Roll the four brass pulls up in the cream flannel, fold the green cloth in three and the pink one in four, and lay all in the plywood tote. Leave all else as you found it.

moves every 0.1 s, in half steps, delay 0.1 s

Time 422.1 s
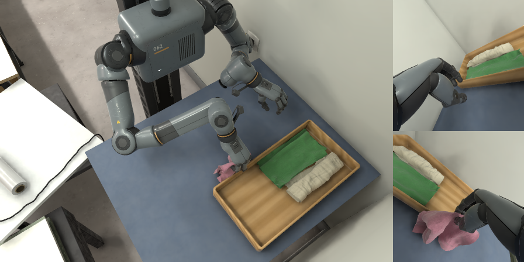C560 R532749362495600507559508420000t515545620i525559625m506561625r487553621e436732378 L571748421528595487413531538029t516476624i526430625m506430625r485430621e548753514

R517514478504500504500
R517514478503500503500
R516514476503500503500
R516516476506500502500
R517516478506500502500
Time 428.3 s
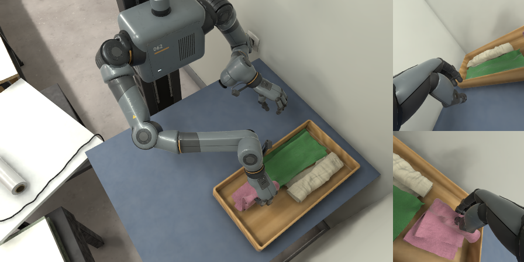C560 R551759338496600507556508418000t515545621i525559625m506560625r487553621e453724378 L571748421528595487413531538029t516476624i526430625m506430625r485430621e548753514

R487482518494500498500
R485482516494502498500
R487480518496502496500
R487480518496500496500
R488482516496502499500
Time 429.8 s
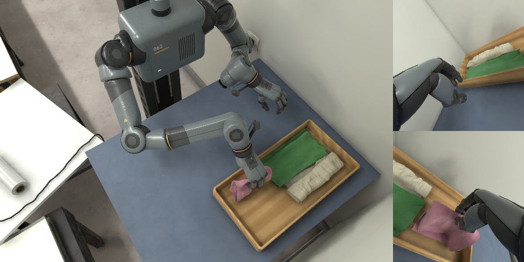C560 R545749347502600497554496416000t515545620i525559625m506560625r487553621e444729377 L571748421528595487413531538029t516476624i526430625m506430625r485430621e548753514

hold
hold
hold
hold
hold
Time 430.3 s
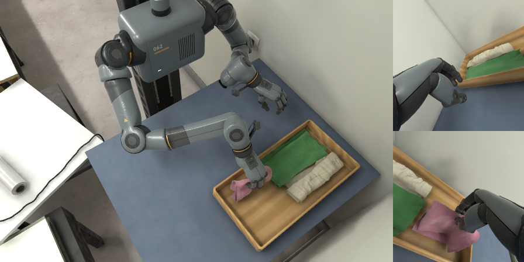C560 R545749347502600497554496416000t515545620i525559625m506560625r487553621e444728377 L571748421528595487413531538029t516476624i526430625m506430625r485430621e548753514

hold
hold
hold
hold
hold
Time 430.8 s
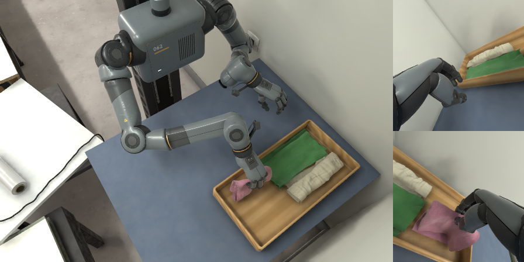C560 R545749347502600497554496416000t515545620i525559625m506560625r487553621e444728377 L571748421528595487413531538029t516476624i526430625m506430625r485430621e548753514

hold
hold
R500498500
hold
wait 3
R501504499501500501500
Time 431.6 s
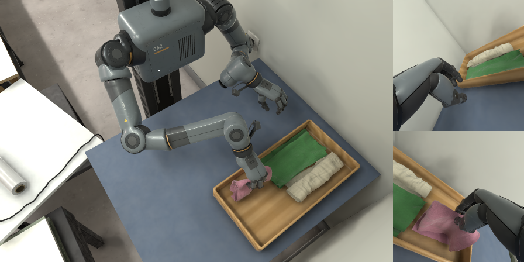C560 R545749347502600497554496416000t515545620i525559625m506560625r487553621e444728377 L571748421528595487413531538029t516476624i526430625m506430625r485430621e548753514

R503510497
R505514494501500501500
R507518493503500503500
R508518491
R508520488503500503500
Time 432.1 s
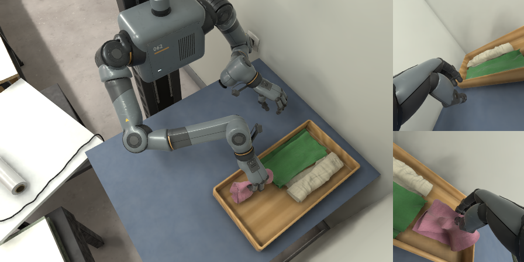C560 R546753346500600499554499416000t515545620i525559625m506560625r487553621e446728378 L571748421528595487413531538029t516476624i526430625m506430625r485430621e548753514

R508518488
R508516491503500503500
R508518491504500501500
R508518488504500501500
R509516487503500503500
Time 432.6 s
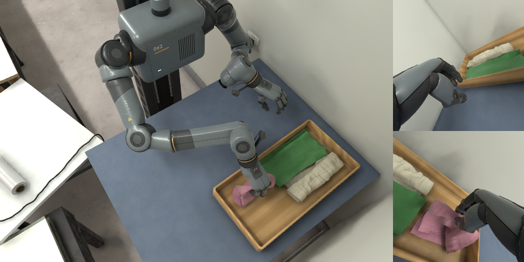C560 R548759343498600503554504416000t515545621i525559625m506560625r487553621e448728378 L571748421528595487413531538029t516476624i526430625m506430625r485430621e548753514

R509516487503500503500
R508516488
R506512490501500501500
R507510493
R504508496503500500500
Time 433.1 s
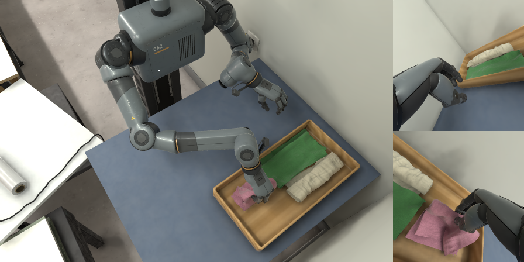C560 R550762340496600505554506416000t515545621i525559625m506560625r487553621e452726379 L571748421528595487413531538029t516476624i526430625m506430625r485430621e548753514

R501504499
hold
hold
R501502496
R504508493501500501500
R508512488503500503500
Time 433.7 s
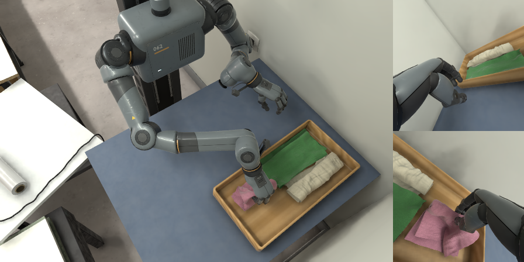C560 R551763339496600506554507416000t515545621i525559625m506560625r487553621e452726379 L571748421528595487413531538029t516476624i526430625m506430625r485430621e548753514

R509514484
R509514484501500501500
R509514484503500503500
R510514482503500503500
R510514482503500503500
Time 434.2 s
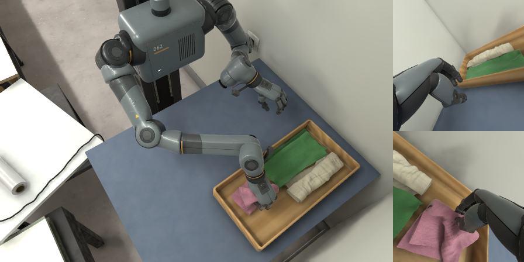C560 R553767334494599509554511416000t515545621i525559625m506560625r487553621e458723381 L571748421528595487413531538029t516476624i526430625m506430625r485430621e548753514

R510514482
R509512481501500501500
R509514484503500503500
R509510487
R508508491501500501500
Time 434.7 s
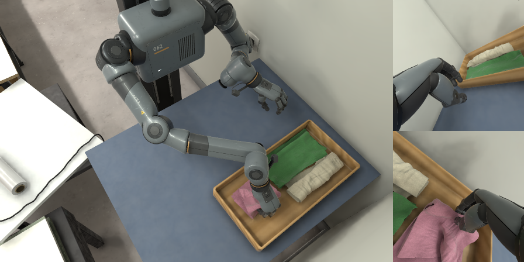C560 R556772330491599512553515417000t515545621i525559625m506560625r487553621e465719383 L571748421528595487413531538029t516476624i526430625m506430625r485430621e548753514

R504506493
R501502496
hold
hold
hold
R496494504499500499500
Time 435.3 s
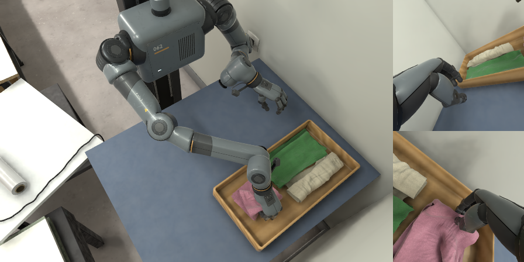C560 R557772329491599513553516417000t515545621i525559625m506560625r487553621e467718383 L571748421528595487413531538029t516476624i526430625m506430625r485430621e548753514

R492486512
R487476518498498496500e463512481
R483468522496498496500
R482466524494498495500
R483466525496498496500
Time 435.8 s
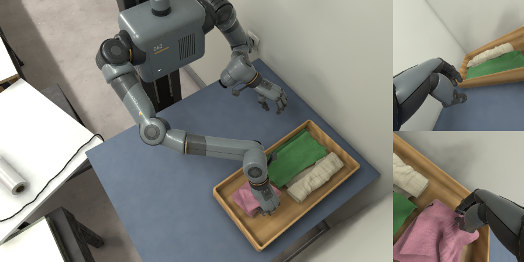C560 R554766333494599509555511417000t515545621i525559625m506560625r487553621e457722379 L571748421528595487413531539029t516476624i526430625m506430625r485430621e548753515

R483468525497498497500
R484466524496500496500
R483466522496500496500
R483466522497498497500
R483466522499496499500
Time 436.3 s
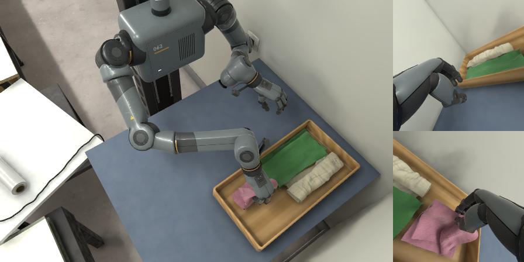C560 R549757339498600504556505417000t515545621i525559625m506560625r487553621e449725377 L571748421528595487413531538029t516476624i526430625m506430625r485430621e548753515

R484466521497496500500
R484466521496498499500
R483464522497498497500
R483464522499498499500
R483466522499498499500
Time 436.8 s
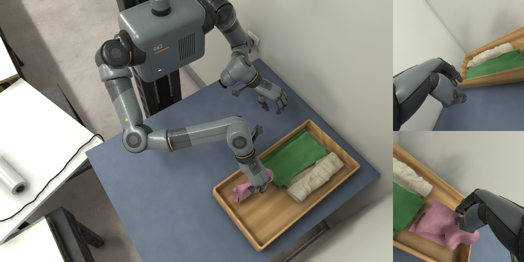C560 R545747345500600501558501419000t515545621i525559625m506560625r487553621e445726376 L571748421528595487413531538029t516476624i526430625m506430625r485430621e548753515

R484466521497498497500
R484462521496498496500
R483458522496498496500e488492492
R483460522496500499500e490490491
R483464522496500499500
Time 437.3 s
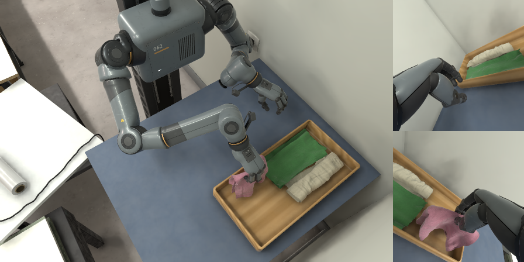C560 R540737351503600497559496420000t515545621i525559625m506560625r487553621e441725374 L571748421528595487413531538029t516476624i526430625m506430625r485430621e548753515

R484470524497498497500
R482480527497498497500
R478488528
R475494531499500499500
R472494534499500499500
